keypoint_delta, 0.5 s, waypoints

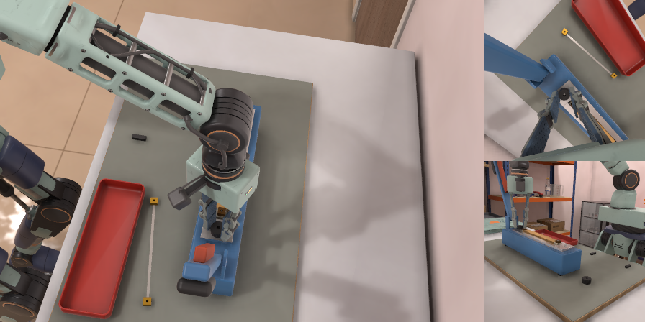R 22 860 467, 0 100 -1, -83 0 56, 24. Base. Camera 988, 6 82 57, 100 -7 0

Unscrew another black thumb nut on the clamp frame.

R499499500494501541506500458 B499500500
